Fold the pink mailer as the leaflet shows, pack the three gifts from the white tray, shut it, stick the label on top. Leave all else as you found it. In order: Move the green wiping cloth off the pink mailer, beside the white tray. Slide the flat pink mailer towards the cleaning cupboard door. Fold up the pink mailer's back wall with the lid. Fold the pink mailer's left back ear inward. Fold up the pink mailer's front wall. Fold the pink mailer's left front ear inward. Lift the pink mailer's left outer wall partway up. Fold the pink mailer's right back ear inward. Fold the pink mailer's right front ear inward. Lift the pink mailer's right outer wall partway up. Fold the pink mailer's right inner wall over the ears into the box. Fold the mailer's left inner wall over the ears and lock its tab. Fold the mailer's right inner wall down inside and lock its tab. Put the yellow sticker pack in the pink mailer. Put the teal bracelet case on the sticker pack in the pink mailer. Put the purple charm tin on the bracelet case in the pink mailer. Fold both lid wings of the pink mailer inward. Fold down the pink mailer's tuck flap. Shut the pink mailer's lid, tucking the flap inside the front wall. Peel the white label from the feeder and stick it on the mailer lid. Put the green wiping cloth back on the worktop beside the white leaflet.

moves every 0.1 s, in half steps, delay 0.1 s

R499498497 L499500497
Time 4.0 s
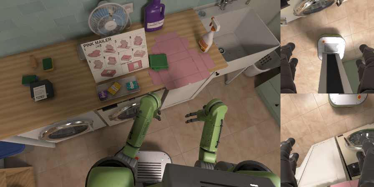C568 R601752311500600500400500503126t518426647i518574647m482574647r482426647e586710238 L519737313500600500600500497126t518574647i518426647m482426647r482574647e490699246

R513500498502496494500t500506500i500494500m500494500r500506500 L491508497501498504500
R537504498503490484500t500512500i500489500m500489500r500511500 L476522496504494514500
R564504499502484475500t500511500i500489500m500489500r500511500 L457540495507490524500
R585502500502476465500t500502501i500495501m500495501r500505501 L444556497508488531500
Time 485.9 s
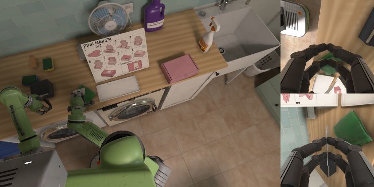C568 R419732343474561575521579442000t518494646i518505647m482505646r482493646e497707255 L374736326513599508449500586000t519505646i518492646m482495646r482508646e390696251

B495438503
B495436503
B495435503
B495434503
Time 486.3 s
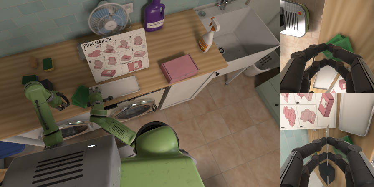C568 R445732350474561574521579443000t518494646i518505647m482505646r482493646e523707262 L399736332513599508448500586000t519505646i518492646m482495646r482508646e416696258

B495432503
B495430503
B494430503
B494431503
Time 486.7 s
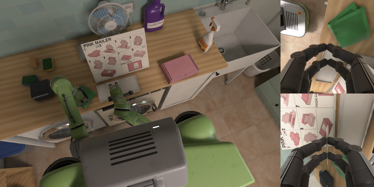C568 R472732358473561574522579443000t518494646i518505647m482505646r482493646e551707271 L427736340513599508447500585000t519505646i518492646m482495646r482508646e444696265

B494431503
B495431503
B495430503
B494431503
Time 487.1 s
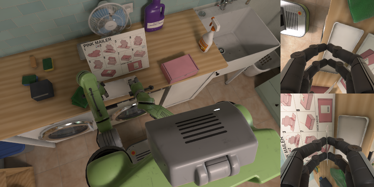C568 R501732366472561574522579443000t518494646i518505647m482505646r482493646e580707280 L456736347513599508447500585000t519505646i518492646m482495646r482508646e473696273

B494433503
B495434503
B495435503
B495437502
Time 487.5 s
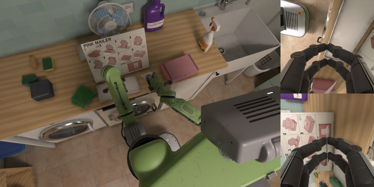C568 R529732374471561574523579443000t518494646i518505647m482505646r482493646e609707288 L484736355513599509446500584000t519505646i518492646m482495646r482508646e502696281

B495439502
B495441503
B496444503
B496447502
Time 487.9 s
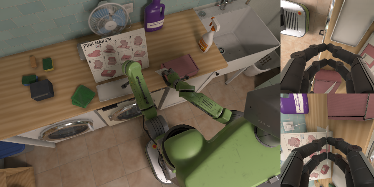C568 R553732381471561573523579443000t518494646i518505647m482505646r482493646e634707297 L508736362513599509445500584000t519505646i518492646m482495646r482508646e528696288

B496449502
B496452502
B496455502
B497459502
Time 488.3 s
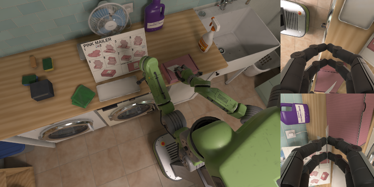C568 R573732388470561573523579443000t518494646i518505647m482505646r482493646e656707304 L529736369513599509445500583000t519505646i518492646m482495646r482508646e549696295

B497462502
B497466501
Rt500510495i500488494m500490496r500512494 B497469501
B498474501
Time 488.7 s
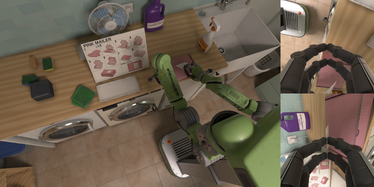C568 R588732393470561573524579443000t518494646i518505647m482505646r482493646e672707309 L544736373513599509444500583000t519505646i518492646m482495646r482508646e565696300

B498477501
B499481501
B499486501
B499490501
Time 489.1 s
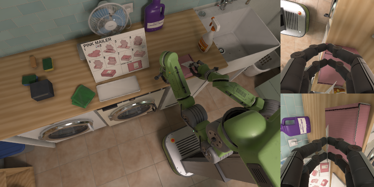C568 R597732395470561573524579444000t518494646i518505647m482505646r482493646e681707313 L552736376513599509444500583000t519505646i518492646m482495646r482508646e575696303

R497498497500500500500 B499494500
hold
hold
hold
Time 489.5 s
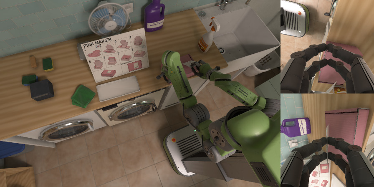C568 R599732396470561573524579443000t518494646i518505647m482505646r482493646e684707313 L554736376513599509444500583000t519505646i518492646m482495646r482508646e577696303

R499500497
hold
hold
R498502506 L508498520503504492500
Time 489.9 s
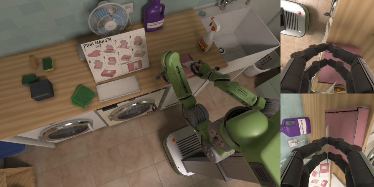C568 R598732396470561573524579443000t518494646i518505647m482505646r482493646e684707313 L554736376513599509444500583000t519505646i518492646m482495646r482508646e577696303

R491504514 L514500543505508485500
R485506524 L517502567508510477500
R481510529 L521504584510514472500
R479512531 L523504591513514469500
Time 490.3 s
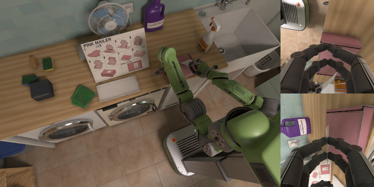C568 R596733400470561573524579443000t518494646i518505647m482505646r482493646e681707315 L557737387527596511450504586000t519505646i518492646m482495646r482508646e574694310

R478512533 L525502592515514469500
R482508528 L526502588517514470500r500496499
R486506523 L525502581516512472500
R490504518 L520500564514508477500
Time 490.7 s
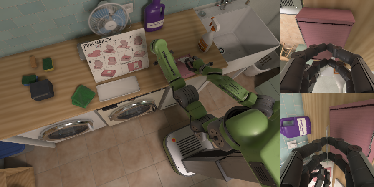C568 R591736407470561573524579443000t518494646i518505647m482505646r482493646e675708319 L563738407550586515461506592000t519505646i518492646m482495646r482508646e566690326

R493502513 L514498545512504485500
L509498522506502494500i500503498
R501498498
hold
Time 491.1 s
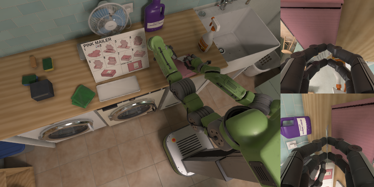C568 R589737409470561573524579443000t518494646i518505647m482505646r482493646e672708321 L566738416558580518465505594000t519505646i518492646m482495646r482508646e563688335

hold
hold
R500500500
L500500500
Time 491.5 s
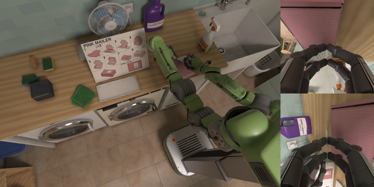C568 R589737409470561573524579443000t518494646i518505647m482505646r482493646e672708321 L566738416558580518465504593000t519505646i518492646m482495646r482508646e563688334

L498500499
hold
hold
hold
R503512497
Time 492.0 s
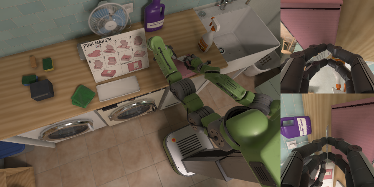C568 R589737409470561573524579443000t518494646i518505647m482505646r482493646e672708321 L565738416558580518465504593000t519505646i518492646m482495646r482508646e562688335

R503526497500498500500
R505532491502498501500 Li500504499
R507528486 L506500500501500498500
R509526482503500503500 L524506504505502493500
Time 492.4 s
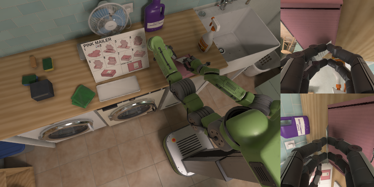C568 R590742409469561573524579444000t518494646i518505647m482505646r482493646e673710320 L565738416558580518465504593000t519505646i518492646m482495646r482508646e562688335

R508524484 L545514510509506486500
R508524484504500501500 L567524515511508481500
R507520487t500511495i500488495m500489495 L577528521512508477500r500497499
R503512492 L566534517511506481500
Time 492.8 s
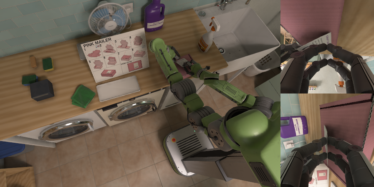C568 R591747405468559574523581446000t518494646i518505647m482505646r482493646e677712318 L575741419566573520469502595000t519505646i518492646m482495646r482508646e564691335

R501504496 L545534512509504486500
L522532504
Rt500508496i500490496m500491496r500509496 L507532498
Rt500503499i500497499m500497499r500503499 L501524498
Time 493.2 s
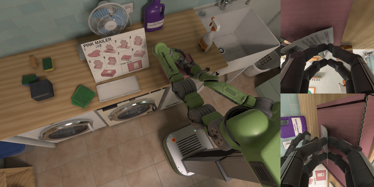C568 R592749405468559574523581446000t518494646i518506647m482505646r482493646e677712317 L585749422574564521472500596000t519505646i518492646m482495646r482508646e566695337

Rt500499500i500501500m500501500r500499500 L501516498
Rt500499500i500501500m500501500r500499500 L501510496
Rt500498500i500502500m500502500r500498500 Lt500488493i500519490m500519490r500482490
Rt500497500i500502500m500502500r500498500 Lt500477485i500533478m500533477r500467478
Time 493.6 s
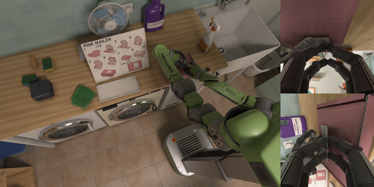C568 R591749404468559575523581446000t518493647i518507647m482507647r482492646e677712317 L585752422574564522472499596000t518505646i518492646m482495646r482508646e566695338

Rt500494500i500507500m500506500r500494500 Lt500472480i500539470m500539469r500461470
Rt500491500i500512499m500509500r500491500 Li500539471m500538470r500462471
Ri500512499r500493501 Lt500473482i500539472r500462472
Ri500509498
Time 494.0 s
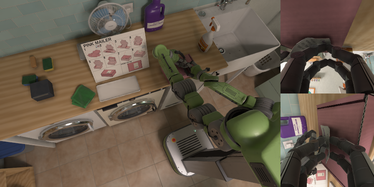C568 R592749404468559574523581446011t518487647i518514647m482512647r482487646e677712317 L585752422574564522472499596000t518503644i518494645m482497645r482506645e566695338

Rr500499500 Lm500538471
Rm500501500 Lt500473483i500540472m500539471r500461472
Ri500500499
R503498497i500498500 Lt500473482
